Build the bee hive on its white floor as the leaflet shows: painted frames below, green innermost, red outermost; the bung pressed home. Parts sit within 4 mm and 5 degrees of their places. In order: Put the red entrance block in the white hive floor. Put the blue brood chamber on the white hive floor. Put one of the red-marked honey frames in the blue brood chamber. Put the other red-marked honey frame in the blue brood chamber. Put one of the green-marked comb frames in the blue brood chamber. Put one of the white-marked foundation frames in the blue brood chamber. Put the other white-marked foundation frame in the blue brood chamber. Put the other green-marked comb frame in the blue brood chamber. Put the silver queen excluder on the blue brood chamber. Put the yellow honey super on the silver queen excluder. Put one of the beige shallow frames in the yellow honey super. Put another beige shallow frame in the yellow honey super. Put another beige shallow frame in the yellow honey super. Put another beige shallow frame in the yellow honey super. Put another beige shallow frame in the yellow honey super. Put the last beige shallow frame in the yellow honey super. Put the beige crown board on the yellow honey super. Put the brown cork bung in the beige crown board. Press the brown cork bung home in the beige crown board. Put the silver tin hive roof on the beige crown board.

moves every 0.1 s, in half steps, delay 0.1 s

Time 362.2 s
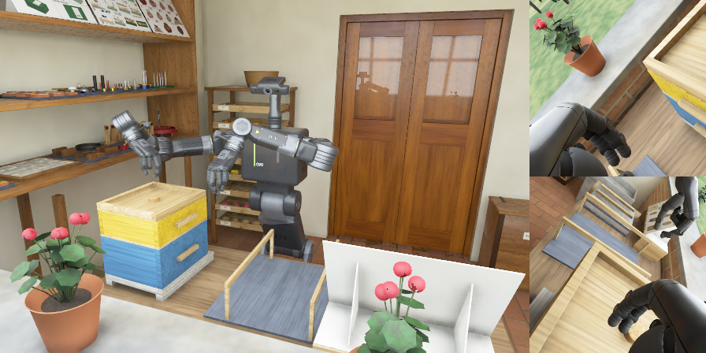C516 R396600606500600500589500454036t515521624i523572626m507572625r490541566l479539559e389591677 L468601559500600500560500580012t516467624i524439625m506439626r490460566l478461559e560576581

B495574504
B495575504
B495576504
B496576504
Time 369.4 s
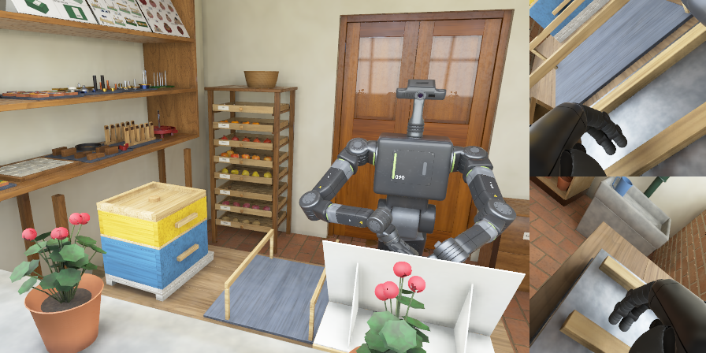C516 R626677552499600500594501466040t515519624i523574626m507575625r490541566l479539559e551635615 L611677510500600501594500466041t515481624i524426625m506425625r490460566l478461559e692618546

R502514502 L502514502
L502506502
hold
hold
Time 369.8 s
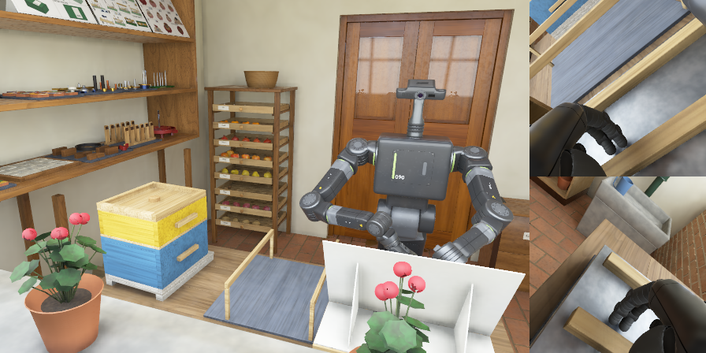C516 R626679552499600500594500466040t515519624i523574626m507575625r490541566l479539559e552636615 L611679510500600501594500466041t515481624i524426625m506425625r490460566l478461559e691619546

Rt500503500i501497500m500497500 Lt500497500i500502500m500503500
Rt500506500i501494500m500495500 Lt500495500i500505500m500505500
Ri500494500
Rt500505500i500494500m500495500 Lt500496500i500505500m500505500
R500500502t500504500i500494500m500495500 Lt500497500i500504500m500505500
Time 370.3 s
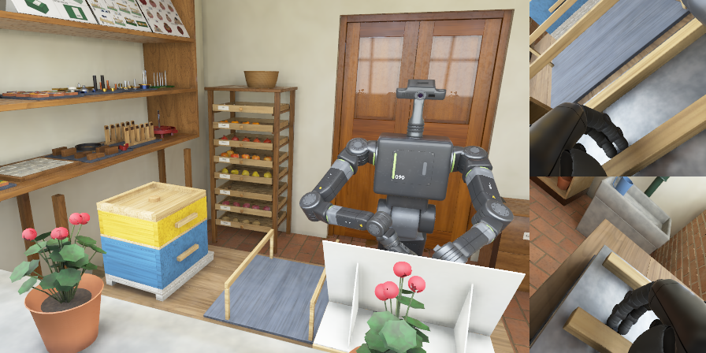C516 R626679552500600500594500466029t515525624i524568626m507569625r490541566l479539559e552636615 L611679510500600501594500466031t515477624i524431625m506430625r490460566l478461559e691619547

Rt500504500i500494500m500495500 Lt500497500i500504500
Rt500504500i500493500m500495500 Lt500497500i500505500m500505500
Rt499500500i500493500m500495500 Lt500497500m500504500
Rt500499500i500493499m500495500 Lt500497500i500505500m500505500
